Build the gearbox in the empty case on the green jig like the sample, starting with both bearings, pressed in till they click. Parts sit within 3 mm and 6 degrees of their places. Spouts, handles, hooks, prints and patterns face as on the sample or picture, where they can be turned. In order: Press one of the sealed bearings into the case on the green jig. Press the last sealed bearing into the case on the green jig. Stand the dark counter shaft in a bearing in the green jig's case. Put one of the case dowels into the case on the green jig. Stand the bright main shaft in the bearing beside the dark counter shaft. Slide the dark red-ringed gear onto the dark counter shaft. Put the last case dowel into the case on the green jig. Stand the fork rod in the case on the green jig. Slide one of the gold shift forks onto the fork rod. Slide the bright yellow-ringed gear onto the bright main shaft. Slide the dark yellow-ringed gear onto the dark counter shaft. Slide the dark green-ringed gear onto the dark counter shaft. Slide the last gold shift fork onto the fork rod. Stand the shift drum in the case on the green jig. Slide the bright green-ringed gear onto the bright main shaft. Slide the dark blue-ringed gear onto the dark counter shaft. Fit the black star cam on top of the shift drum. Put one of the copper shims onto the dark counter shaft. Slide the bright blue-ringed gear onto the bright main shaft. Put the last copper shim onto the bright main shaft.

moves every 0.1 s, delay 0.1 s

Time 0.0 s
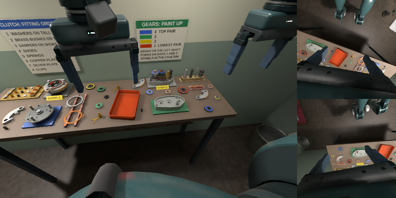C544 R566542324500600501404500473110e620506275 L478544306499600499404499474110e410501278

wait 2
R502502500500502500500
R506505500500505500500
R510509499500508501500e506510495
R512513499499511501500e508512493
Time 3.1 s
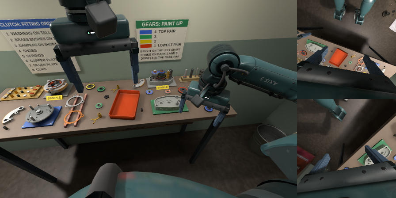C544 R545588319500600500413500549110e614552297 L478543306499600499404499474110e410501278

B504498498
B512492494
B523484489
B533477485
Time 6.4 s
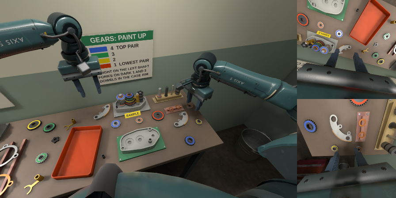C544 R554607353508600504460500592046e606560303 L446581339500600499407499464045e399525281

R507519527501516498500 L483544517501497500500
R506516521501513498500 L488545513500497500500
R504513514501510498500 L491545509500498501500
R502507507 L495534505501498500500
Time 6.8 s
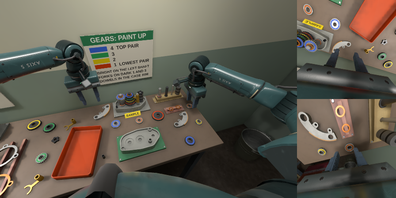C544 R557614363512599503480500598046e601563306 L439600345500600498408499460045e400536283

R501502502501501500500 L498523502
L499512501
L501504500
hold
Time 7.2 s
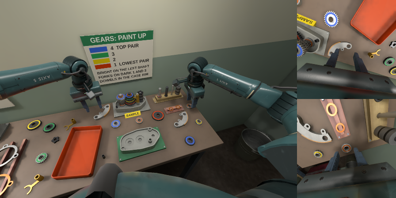C544 R558616364512599503483499599046e601563306 L438609346500600499409500459045e401539283

L500500500
R500501500
R500506500
R501511501
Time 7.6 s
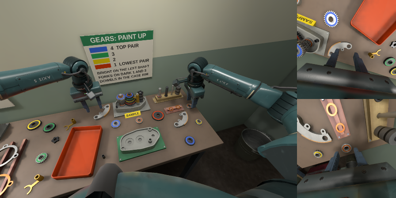C544 R558617364512599503483499599046e601563306 L438609346500600499409500459045e401539283

R500513501
R500512500499500500500
R500507500
hold
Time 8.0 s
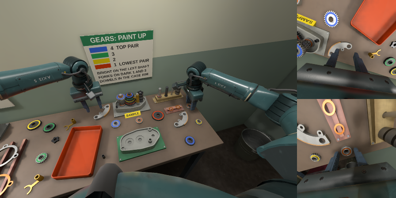C544 R558621364512599502483500599046e600565306 L438609346500600499409500459045e401539283

hold
R500500500500500500460
R500500500500500500460
R500500500500500500460
R500500500500500500465
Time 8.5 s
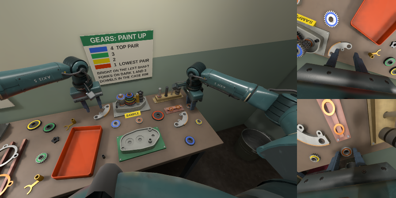C544 R558621364512599502483500599033e600565306 L438609346500600499409500459045e401539283

hold
hold
R500498500
R500491500
R497482498
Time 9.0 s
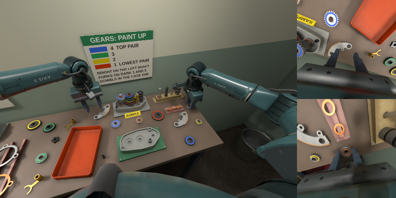C544 R558620364512599502483500599032e600564306 L438609346500600499409500459045e401539283

R487473490
R476468482
R466473475
R459481470
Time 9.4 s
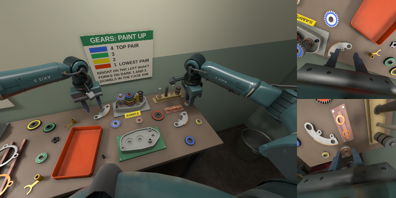C544 R548608358512599503483499599032e599562308 L438609346500600499409500459045e401539283

R456489468e485496512
R456494468e483489515
R456497467500500501500e481489515
R455499466e476488517
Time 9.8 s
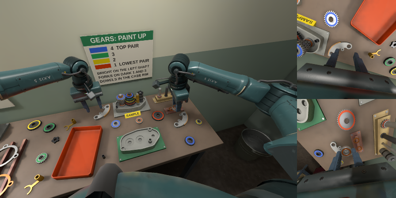C544 R531605345512599503483499599032e593561313 L438609346500600499409500459045e401539283

R456500467e472491517
R455500468e466492517
R456500468e463494515
R456500468e460492514
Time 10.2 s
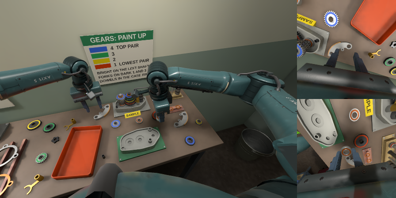C544 R512605331512599503483499599032e581556320 L438609346500600499409500459045e401539283

R457502468e459494511
R459503470e458498508
R461506471e457507503
R463509473e459510500
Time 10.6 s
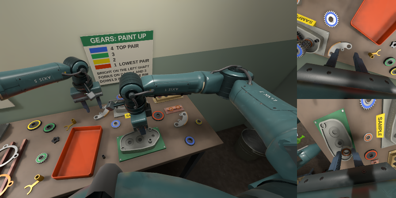C544 R491606316512599503483499599032e559555325 L438609346500600499409500459045e401539283

R472511480 L500499500
R485512489
R494508495
hold
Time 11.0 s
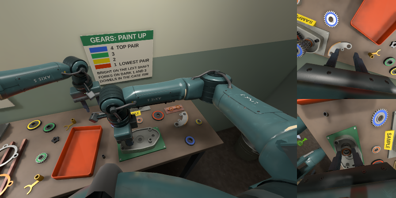C544 R483611310511599503483499599032e550558324 L438608346500600499409500459045e401539283

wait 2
R500501501
R500503501
R500505501
R499505501
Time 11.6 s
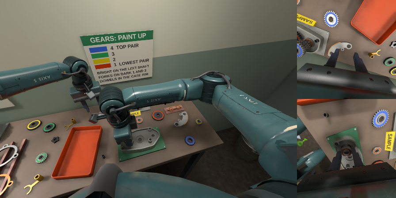C544 R483612311511599503483499599032e550559324 L438608346500600499409500459045e401539283

R499505500
R500505500
R500505500
R500505500
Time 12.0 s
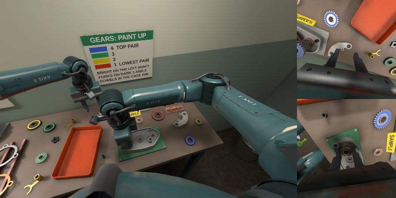C544 R482614311511599503483499599032e550560324 L438609346500600499409500459045e401539283

R500505500
R500505500
R500500500
hold
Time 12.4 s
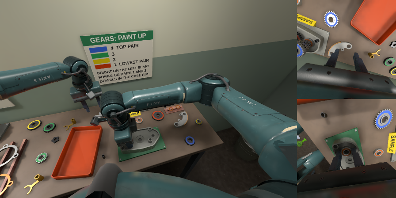C544 R482615311511599503483499599032e549560324 L438608346500600500409500459045e400539283

hold
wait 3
R500501500
R500503500
R500506500
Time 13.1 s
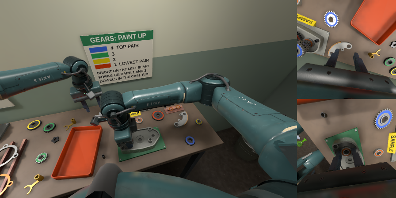C544 R482615311511599503483499599032e550560324 L438608346500600499409500459045e401539283

R500508500
R500510499
R500513499
R500515499499500500500
R500518499
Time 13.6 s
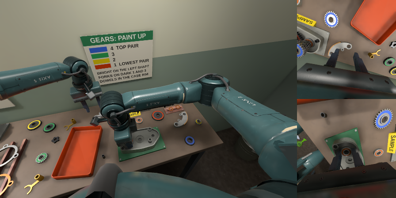C544 R482615311511599504483498599032e549560324 L438608346500600500409500459045e400539283

R500520499
R500522499
R499501501
R499501500
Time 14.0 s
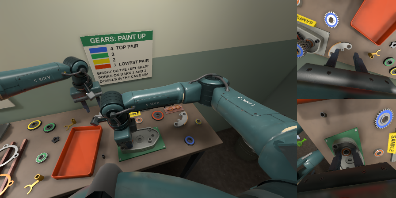C544 R482615311512599503483499599032e549560324 L438608346500600500409500459045e400539284

R499501500500500500500
hold
hold
hold
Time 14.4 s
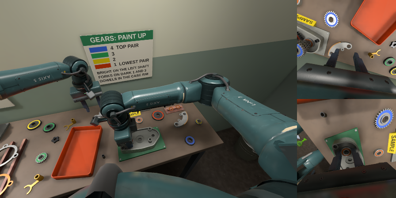C544 R482615311512599503483499599032e549560324 L438608346500600499409500459045e400539283

R500500500
L500501500
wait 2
R500500500500500500510
R500500500500500500505
hold
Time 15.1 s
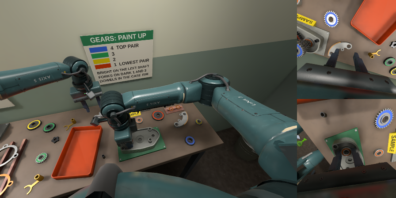C544 R483615311512599503483499599039e550560324 L438609346500600499409500459045e401539283

R500496500
R500491501
R508487507500497499500
R520486517500493497500
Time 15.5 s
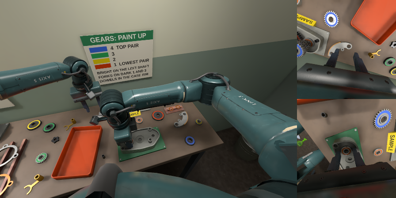C544 R483612311512599503482499598037e551558324 L439609346500600499409500459045e401539283

R531486527501490496500
R538487534501487496500
R542488537501486496500
R543489538502486496500
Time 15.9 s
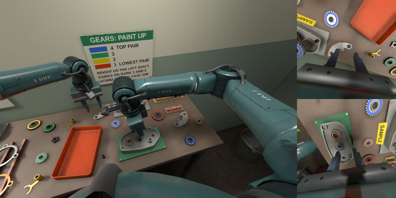C544 R497606323516598506466500594037e565552325 L439609346500600499409500459045e401539283

R543489539502486495500 L505499499
R542490539502486495500 L513496498
R542490538503486496500 L527496497
R542491538503486496500 L542498495
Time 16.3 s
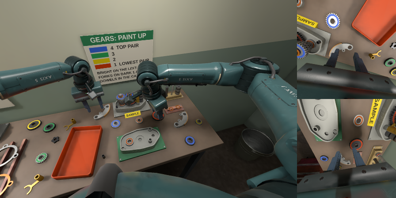C544 R516602340520597513448500585037e581546322 L442608346500600500409500459045e403538284

R541491538503486496500 L552502494
R540492537503487496500 L554505493
R540493537503487497500 L555507493
R538494535503487497500 L555508493
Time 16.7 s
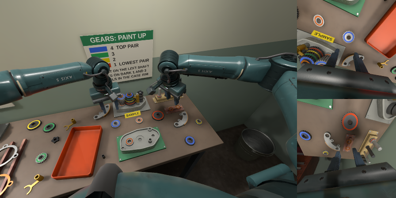C544 R534598356522595521432500573037e593542317 L464609343500600499409500459045e415540291

R531497529503489497500 L552510493
R522501521503492498500 L549514494
R512503512 L538517495
R505502505 L523517497500500500500
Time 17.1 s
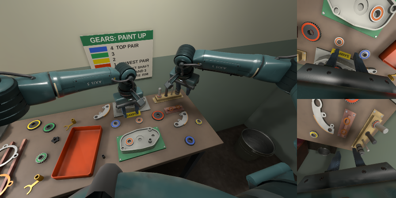C544 R546597367522593528422499562037e598542313 L486614340500600499409500459045e430544295

R500500500500499500500 L510512499
R499500499
hold
hold
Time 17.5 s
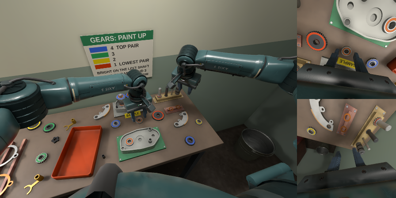C544 R546597368522593528421499562037e598542313 L490618339500600499409500459045e432545295

hold
R500500500 L500501500
L500504500500499500500
L499508500
L499510500499499500500
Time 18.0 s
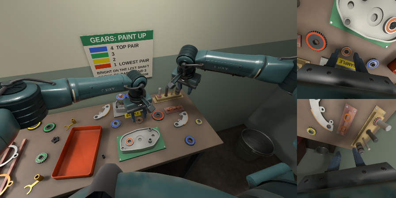C544 R546597368522593528421499562037e598542313 L490619339500600499409500458045e432546295

L500510500
L500506500
L500502501
hold
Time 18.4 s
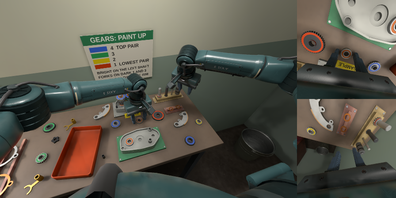C544 R546597368522593528421499562037e598542313 L490622339500600498409499458045e433548295

hold
L500500500500500500460
L500500500500500500460
L500500500500500500460
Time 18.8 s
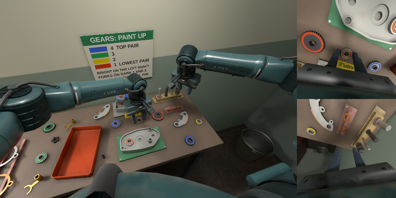C544 R546597368522593528421499562037e598542313 L490622339500600498409499458033e433548295

hold
L500499500
L500492499501497500500
L500484499501493500500
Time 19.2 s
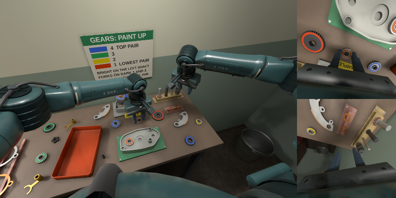C544 R546597368522593528421499562037e598542313 L490621339500600499410499456032e433547295

L500477497500488500500
L501475493499484500500
L501476487500482500500
L501481482500482500500
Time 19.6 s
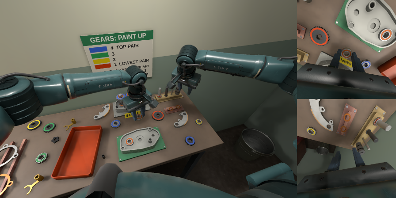C544 R546597368522593528421499562037e598542313 L490611336500600499422499438032e429541295

L502487477500482500500
L503494474500482500500
L503500472500482500500e490494498
L502504472500482500500e493495498
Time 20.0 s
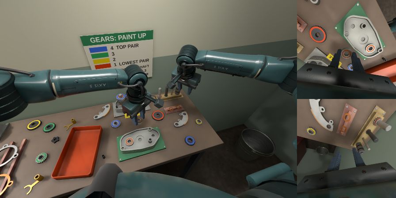C544 R546598368521593528421499562037e598542313 L491608325500600500441500419032e424538294

L503506472500482500500
L503507474500482500500
L502509479500484500500
L501510485500488500500
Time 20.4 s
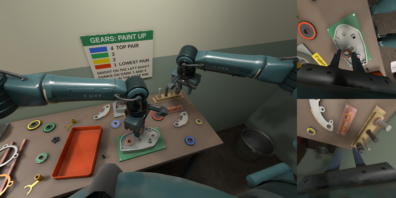C544 R546598368522593528421499562037e598542313 L492611314500600500464500407032e422538293

L501507492500493500500
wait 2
L500500500
hold
L500502499499500499500
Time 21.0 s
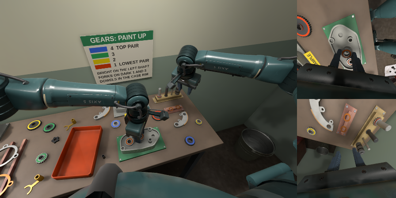C544 R546598368522593528421499562037e598542313 L492613312500600500470500405032e422539293

L499504499
L499505499
L499505499499501500500
L500505499
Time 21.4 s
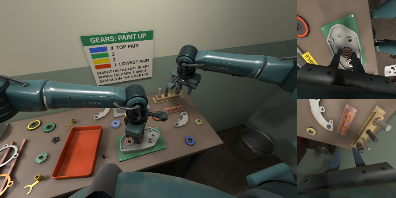C544 R546598368522593528421499562037e598542313 L492615312501600499469499405032e421541293

L500505499
L500506500
L500508500
L500500500
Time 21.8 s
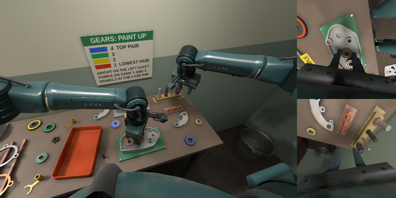C544 R546597368522593528421499562037e598542313 L492616312501600498469499405032e422541293

hold
hold
hold
hold
hold
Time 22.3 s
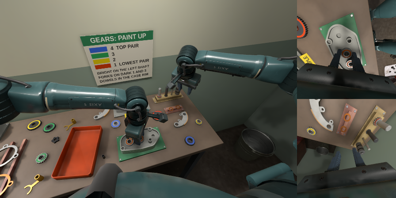C544 R546597368522593528421499562037e598542313 L492616311501600498469499405032e422541293

hold
L500502500
L500505500
L500507500
L499510500
L499512500
L499514500
L499517500
L499519500
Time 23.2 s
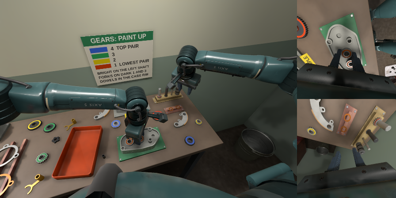C544 R546597368522593529421499562037e598542314 L492616312501600499469499405032e422542293

L499521500
L499523500
R500502502 L500501501
hold
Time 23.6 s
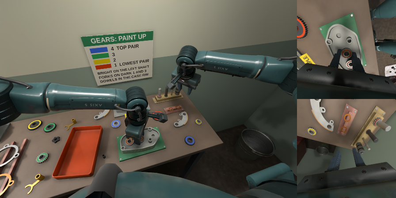C544 R546597368522593529421499562037e598542314 L492616312501600498469499405032e422542294

hold
hold
hold
hold
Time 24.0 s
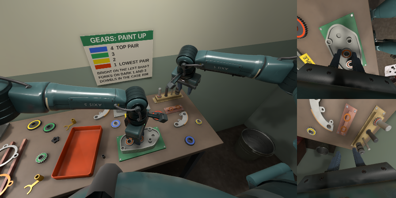C544 R546598368522593528421499562037e598542313 L492616311501600498469499405032e422541293

L500500500
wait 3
R500500500500500500489 L500500500500500500510
L500500500500500500505
hold
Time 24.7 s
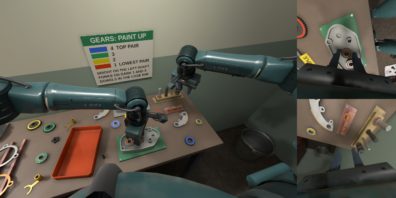C544 R546598368522593528421499562026e598542313 L492616311501600498469499405042e422541293

hold
hold
R496500503 L500496500
R490499507 L499490500500499499500
